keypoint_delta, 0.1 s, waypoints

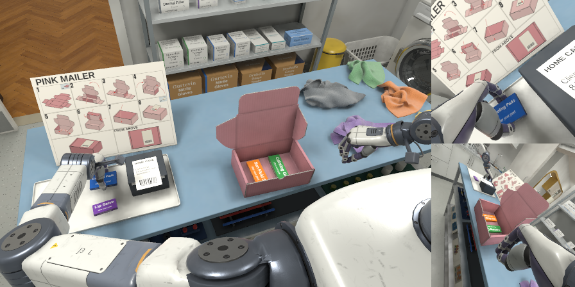R 399 692 580, -16 99 7, -89 -17 42, 0, tips 15 41 124, 24 50 125, 6 50 125, -10 41 60, -22 40 55. L -360 814 591, 0 100 0, 26 0 -97, 50, tips 15 -12 124, 24 -76 126, 7 -76 125, -10 -41 59, -21 -40 54. Base. Camera 833, 1 74 68, 100 -1 0

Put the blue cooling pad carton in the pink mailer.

R500501500503500498495499503t501503499i500498499m500498499r500500499l501500500 L500457500496500512504501485t501481498i499509499m500509498r500499498l500499499 B500500500
